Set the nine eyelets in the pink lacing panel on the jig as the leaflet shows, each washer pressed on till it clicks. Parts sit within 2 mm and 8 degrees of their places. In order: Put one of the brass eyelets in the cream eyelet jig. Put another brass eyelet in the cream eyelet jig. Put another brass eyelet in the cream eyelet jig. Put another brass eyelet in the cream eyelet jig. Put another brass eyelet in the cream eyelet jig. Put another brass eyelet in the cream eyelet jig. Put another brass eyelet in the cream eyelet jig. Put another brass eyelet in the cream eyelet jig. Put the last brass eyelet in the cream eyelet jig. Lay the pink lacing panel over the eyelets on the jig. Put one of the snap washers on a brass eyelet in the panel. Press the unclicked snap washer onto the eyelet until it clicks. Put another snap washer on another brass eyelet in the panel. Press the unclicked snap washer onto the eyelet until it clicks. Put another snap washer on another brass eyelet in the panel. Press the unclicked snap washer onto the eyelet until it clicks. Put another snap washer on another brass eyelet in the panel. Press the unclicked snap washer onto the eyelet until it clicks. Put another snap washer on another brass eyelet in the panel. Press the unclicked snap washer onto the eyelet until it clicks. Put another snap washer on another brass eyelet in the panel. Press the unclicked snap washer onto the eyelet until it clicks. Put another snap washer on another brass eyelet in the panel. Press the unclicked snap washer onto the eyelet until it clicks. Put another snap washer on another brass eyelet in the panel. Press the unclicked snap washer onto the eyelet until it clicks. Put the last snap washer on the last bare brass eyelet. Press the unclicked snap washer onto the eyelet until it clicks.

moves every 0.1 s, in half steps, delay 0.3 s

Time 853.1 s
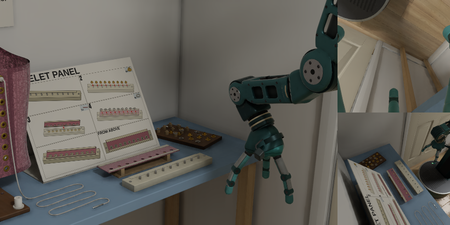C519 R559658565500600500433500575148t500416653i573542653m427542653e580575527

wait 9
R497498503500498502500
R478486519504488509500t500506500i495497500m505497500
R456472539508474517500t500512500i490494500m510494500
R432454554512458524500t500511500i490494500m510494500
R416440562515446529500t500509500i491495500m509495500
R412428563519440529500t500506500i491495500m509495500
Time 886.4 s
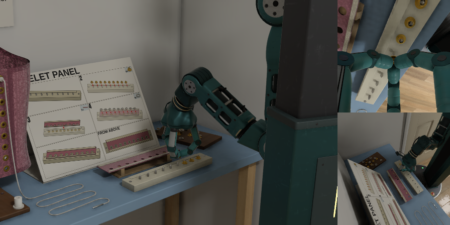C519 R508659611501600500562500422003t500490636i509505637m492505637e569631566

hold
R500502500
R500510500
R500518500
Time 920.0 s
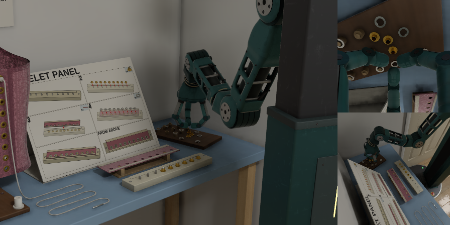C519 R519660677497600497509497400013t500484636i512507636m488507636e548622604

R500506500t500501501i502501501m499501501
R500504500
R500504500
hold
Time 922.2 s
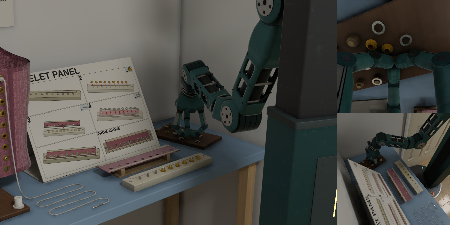C519 R519667677500600500510500401003t500491638i509505638m491505638e549623601

R500480500i493496495m507496495
R497462497500498500500t500505497m507496494
R490444476500492500500i492496494m508496493
R482440447500484500500
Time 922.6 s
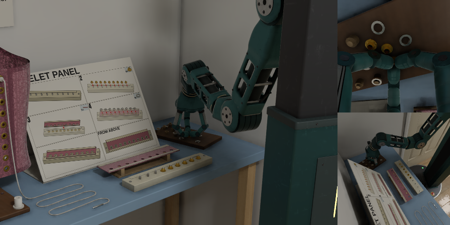C519 R519666677500600500510500401003t500491636i509505636m491505637e549623601

R473456416500478500500
R467478399498476500500
R465494391498476498500
R462498390498476498500
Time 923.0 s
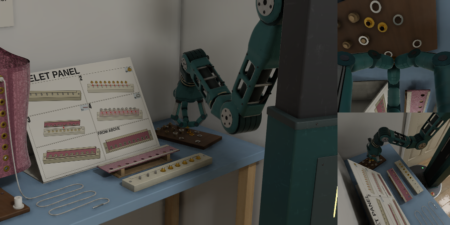C519 R516655667500600501520501402003t500491636i509505636m491505636e548625597

R462502390498476500500
R462502390498474500500
R464502389498474500500
R464500389498476500500
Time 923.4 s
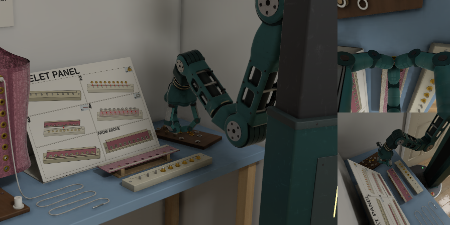C519 R508654645500600501536501407003t500491636i509505636m491505636e552629584

R464500389498478500500
R463502392498476500500
R463504393498476500500
R465510399498478500500
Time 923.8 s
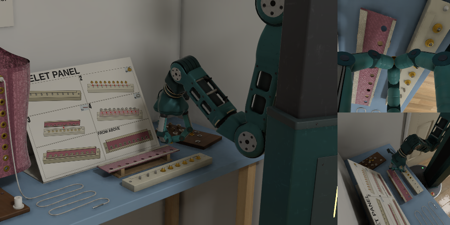C519 R501654622500600501552501414003t500491636i509505636m491505636e557630574

R471518416498480500500
R479526437498484500500
R488526466
R497522486498496500500
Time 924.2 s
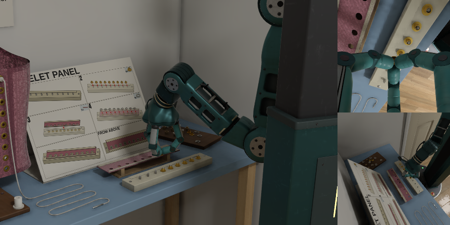C519 R494655601500600501565501424003t500491636i509505636m491505636e560631570

R500514498
hold
hold
hold
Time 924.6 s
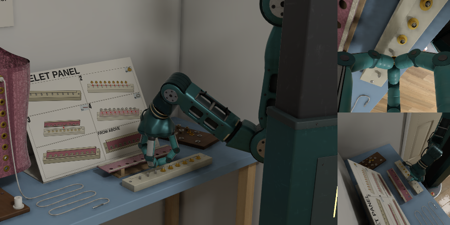C519 R493660597500600500568500427003t500491636i509505636m491505636e563631569

R498510502
R498518502
R500524500
R500520500t500504497i494497495m506497495
R500514500t500501499i498499498m502499498
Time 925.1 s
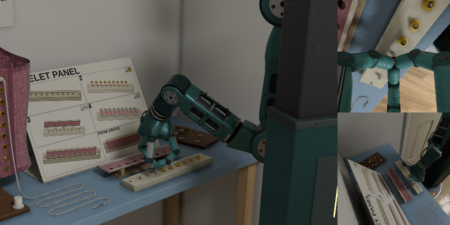C519 R492662597500600500568500427003t500491636i509505636m491505636e563631569

Rt500499500i501500500m499500500
Rt500498500i501501500m499501500
Rt500497500i502501500m498501500
Rt500497500i503502500m497502500
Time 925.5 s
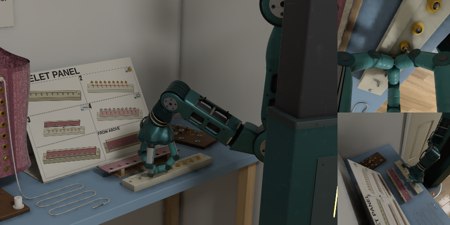C519 R492665597500600500568500427004t500490636i509505636m491505636e564631569

Rt500497500i502501500
hold
R500496500
R500480502500504500500
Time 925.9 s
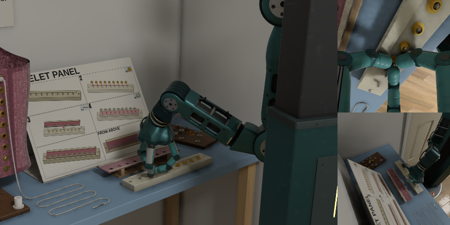C519 R492665597500600500568500427010t500487636i512507636m489507636e564631569

R502462508500508500500
R512452534500518500500
R522452563500528500500
R530466586500532500500
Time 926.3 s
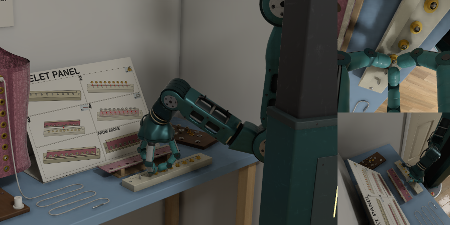C519 R493661598500600500566500425011t500486636i512507636m488507636e563631569

R534484597500534498500
R538496602500536498500
R536498605502536500500
R536500605502534500500
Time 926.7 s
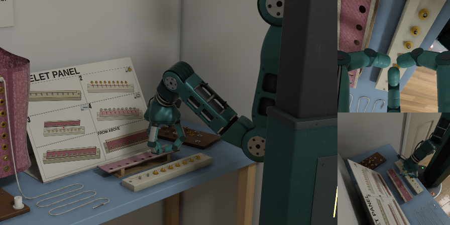C519 R498654613500600499548500413011t500486636i512507636m488507636e557630573

R536500605502534500500
R536500603502536498500
R536500603502536498500
R536500603502534500500
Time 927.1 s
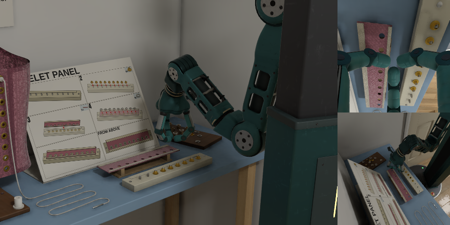C519 R506654635499600499525499403011t500486636i512507636m488507636e552629580

R536500603502534500500
R536502603502536500500
R536504603502536500500
R535510599502534500500
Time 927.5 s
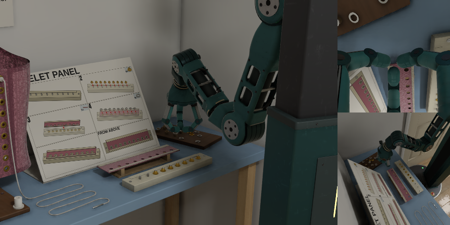C519 R513654656500600499500499400011t500486636i512507636m488507636e548626592

R530518587502530500500
R521530563502526500500
R512538536502520500500
R506532515
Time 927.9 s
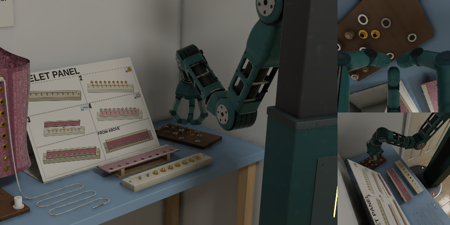C519 R520656676500600499476499403011t500486636i512507636m488507636e545621605

R501520504502504500500
R498510500
hold
hold
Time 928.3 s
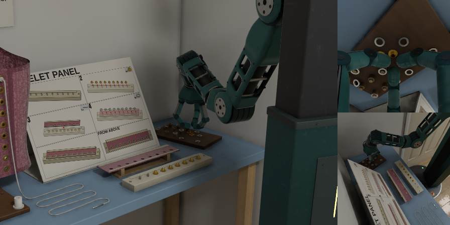C519 R522662681500600499467499406011t500486636i512507636m488507636e545619608

hold
R500510500
R500518500
R500522500
R500518500
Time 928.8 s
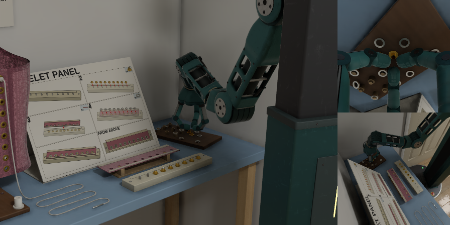C519 R522663682500600500467500406011t500486636i512507636m488507636e545619607

hold
hold
R500500500
Rt500505500i496498500m504498500
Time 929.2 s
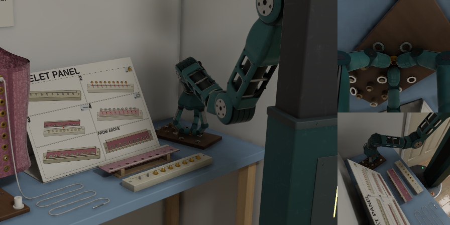C519 R522667682500600500467500406011t500486636i512507636m488507636e545620607

hold
Rt500505500i496498500m504498500
Rt500505500i496498500m504497500
Rt500501499i499499499m502499499
Rt500502498i495497496m505497496
